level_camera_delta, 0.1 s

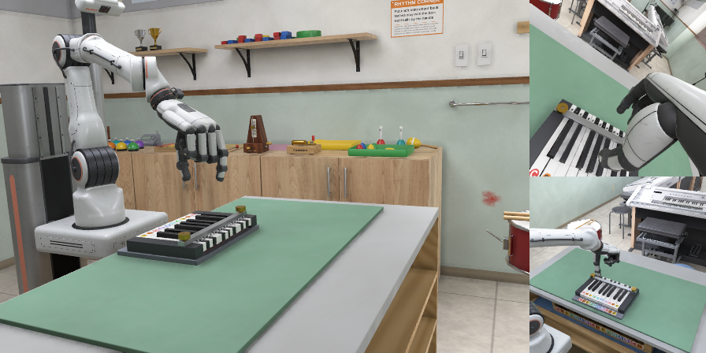R -163 205 1266, 4 100 -2, 87 -5 -48, 53, tips 21 15 177, 21 117 178, 9 62 105, -14 57 94, -30 56 84. Base. Camera 387, -1 17 99, 100 4 0

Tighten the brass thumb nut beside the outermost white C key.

R458482457500500502501t500500500m500500500r500500499l500500500 B500500500
